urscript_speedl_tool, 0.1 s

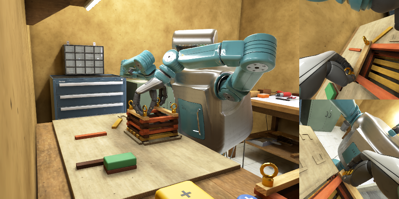R 41 197 1015, 0 100 0, 71 0 71, 11, tips 15 32 124, 21 59 125, 4 57 125. L -13 198 833, 0 100 0, 100 0 0, 10, tips 16 -36 123, 21 -60 125, 4 -63 125. Base. Camera 338, 0 18 98, 100 -1 0

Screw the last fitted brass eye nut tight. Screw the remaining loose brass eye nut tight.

speedl(in_tool([0.000, 0.000, 0.000, 0.00, 0.00, 0.96]), a=5) # right
rq_move(255) # right
set_thumb([0.000, 0.000, 0.000]) # right
set_index([-0.004, -0.009, -0.004]) # right
set_middle([0.000, 0.000, 0.000]) # right
speedl(in_tool([-0.004, 0.009, 0.003, 0.00, -0.01, 0.93]), a=5) # left
rq_move(255) # left
set_thumb([0.001, -0.012, -0.001]) # left
set_index([0.002, 0.016, 0.000]) # left
set_middle([0.000, 0.000, 0.000]) # left
set_base([0.000, 0.000, 0.00])
